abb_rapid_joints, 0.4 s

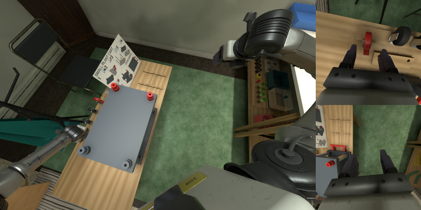R joints 44 86 -25 138 -103 100 76, 369 -416 528, 36 -21 -91, -49 -87 0, 58. L joints 71 46 -117 85 52 -54 -71, 521 376 117, 22 26 -94, 72 -69 -3, 58. Torso joints 509. Base. Head -29 69. Camera 209 -27 872, 32 -17 -93, -48 -88 0
T_ROB_R: MoveAbsJ [43.8,85.9,-25.3,137.9,-103.0,99.7,76.0], vmax, fine, tool0;
T_ROB_R: g_MoveTo 57.8;
T_ROB_L: MoveAbsJ [70.8,46.2,-117.4,84.9,52.2,-53.7,-71.4], vmax, fine, tool0;
T_ROB_L: g_MoveTo 57.8;
Set_torso [508.6];
Set_base [0.0,0.0,0.0];
Set_head [-28.5,68.8];

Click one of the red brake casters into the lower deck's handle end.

T_ROB_R: MoveAbsJ [43.8,85.8,-25.3,137.9,-103.0,99.7,76.0], vmax, fine, tool0;
T_ROB_L: MoveAbsJ [66.7,42.3,-117.1,77.7,49.5,-53.9,-66.6], vmax, fine, tool0;
